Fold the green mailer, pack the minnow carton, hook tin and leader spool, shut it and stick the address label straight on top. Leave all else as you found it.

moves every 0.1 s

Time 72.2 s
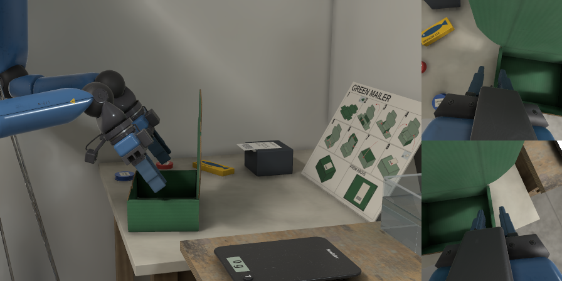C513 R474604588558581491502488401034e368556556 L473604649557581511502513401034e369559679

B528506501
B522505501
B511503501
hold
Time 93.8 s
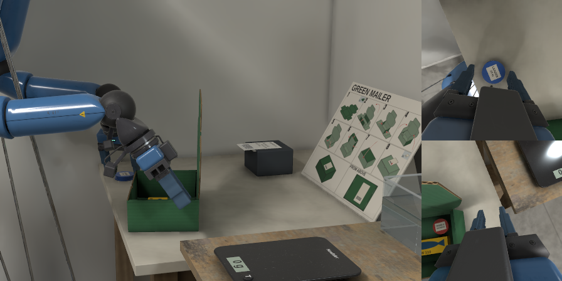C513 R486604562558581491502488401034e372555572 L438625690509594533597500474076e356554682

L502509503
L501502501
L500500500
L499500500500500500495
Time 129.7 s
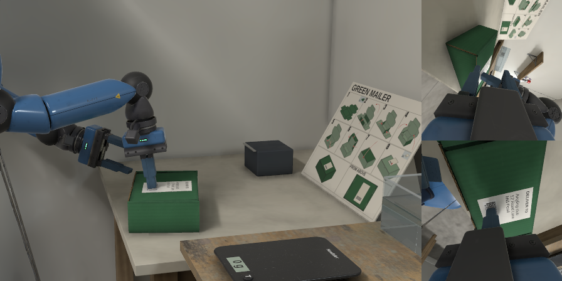C513 R465611612514599500599486502000e388558572 L452601636592526472527404501050e336552690

R501478498500500500540 L510475501
R502471497500500500540 L511470500
R500472494500500500540 L510470500
R496480485500500500533 L510470501
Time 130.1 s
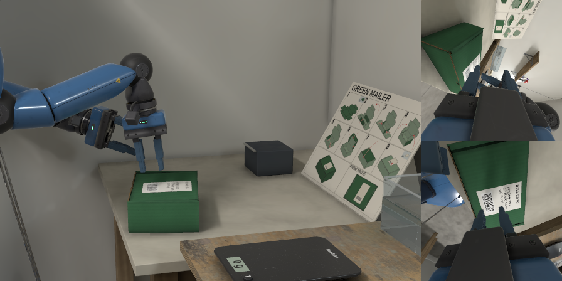C513 R465599610514599500599486502039e389558572 L457588636592526472528404501050e335552689

R492488476 L512470503
R491490472500500499500 L513471502
R491489468 L512475502
R491486458 L507486501
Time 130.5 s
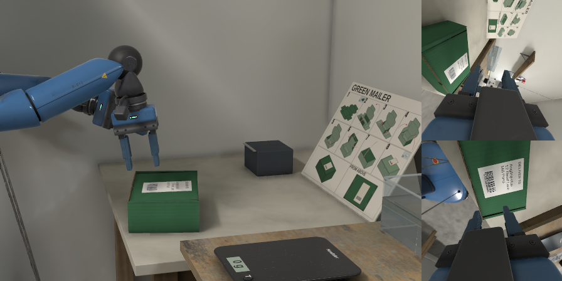C513 R461594596515599500599485502050e382559568 L462576637592526472527404501050e335553686

R492482449
R494479445500500499500
R496481451
R498490473
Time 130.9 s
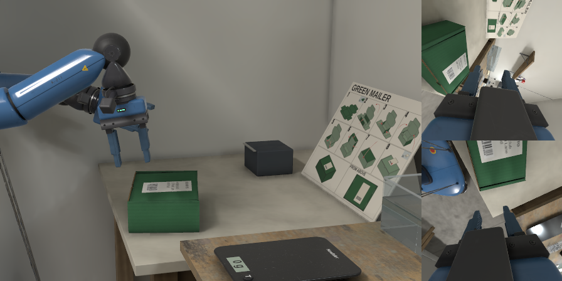C513 R458586575516599501599484502050e376559565 L462576637592526472527404501050e335553686

R500497492
hold
hold
hold
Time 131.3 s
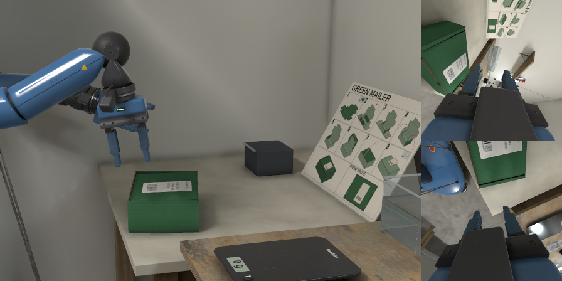C513 R458586575516599500599484502050e376559565 L462576637592526472527404501050e335553686

hold
R500500499
hold
R501500500
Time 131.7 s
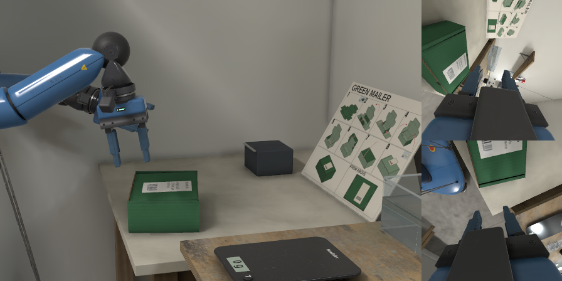C513 R458586574516599500599484502050e376559565 L462576637592526472527404501050e335553686

hold
hold
hold
hold
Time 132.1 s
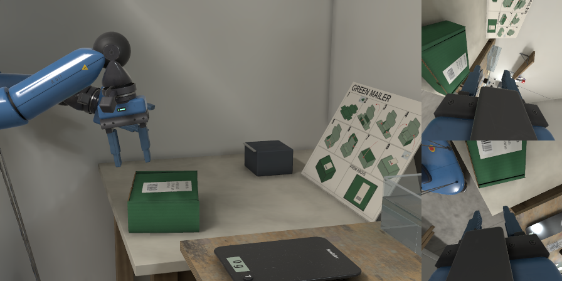C513 R459586574516599500599484502050e376559565 L462576637592526472527404501050e335553686

hold
hold
hold
hold
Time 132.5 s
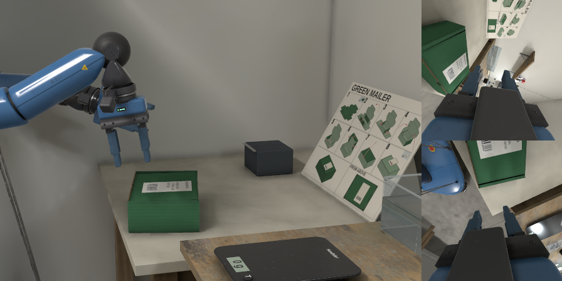C513 R459586574516599500599484502050e376559565 L462576637592526472527404501050e335553686

done
